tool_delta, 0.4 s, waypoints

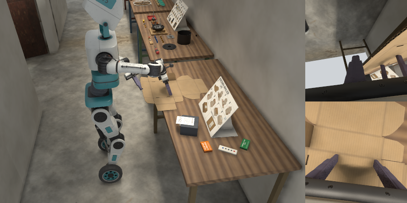R 118 1200 1779, 30 95 5, 17 0 -99, 112. L -104 1221 1829, 52 64 -57, 83 -21 52, 0. Base. Camera 2039, -1 60 80, 100 1 0

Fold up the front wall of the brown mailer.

R494500510501498500501 L456535484515507503500 B500500500
